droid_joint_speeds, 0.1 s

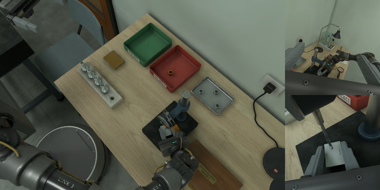R joints 75 73 -103 75 -27 52 -136, 522 -475 69, 32 78 -54, 93 -38 0, 34. L joints 99 15 -45 129 -63 -27 -41, 405 -97 557, 37 -93 -7, -92 -37 9, 110. Torso joints 806. Camera 305 -660 1063, 23 34 -91, 75 -66 -6

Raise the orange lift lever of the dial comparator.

[0.00, 0.00, 0.00, 0.00, 0.00, 0.00, 0.00, 0.77, 0.00, 0.00, 0.00, 0.00, 0.00, 0.00, 0.00, 0.00, 0.000]
